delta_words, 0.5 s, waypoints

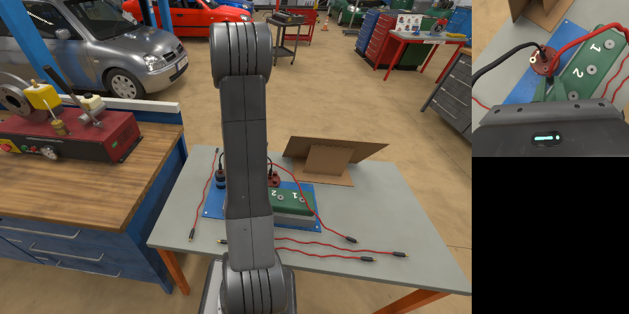R 100 620 595, 45 84 30, 53 3 -85, 15. Base. Camera 802, 0 67 75, 100 0 0

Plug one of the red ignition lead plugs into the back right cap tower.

R right 26 down 20 away 36 tipaway 5 ccw 4 tipright 9 close 14 B500500500
